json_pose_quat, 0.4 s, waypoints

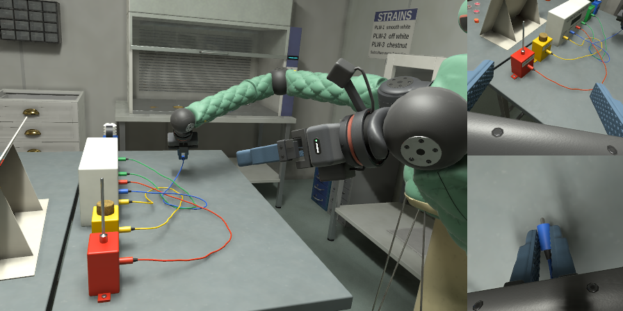R 514 -859 68, -31 -50 -81, -89 44 7, 13. L 860 25 363, 20 -91 -37, -98 -19 -7, 110. Camera 1222 411 512, -58 -77 -28, -81 58 7
{"right": {"position": [0.514, -0.859, 0.068], "rotation": [0.279, 0.510, -0.803, 0.136], "gripper": 0.013}, "left": {"position": [0.860, 0.025, 0.363], "rotation": [0.335, 0.623, -0.543, 0.452], "gripper": 0.110}}

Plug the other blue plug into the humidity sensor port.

{"right": {"position": [0.526, -0.895, 0.093], "rotation": [0.183, 0.679, -0.703, 0.103], "gripper": 0.000}, "left": {"position": [0.861, 0.025, 0.363], "rotation": [0.335, 0.624, -0.543, 0.451]}}
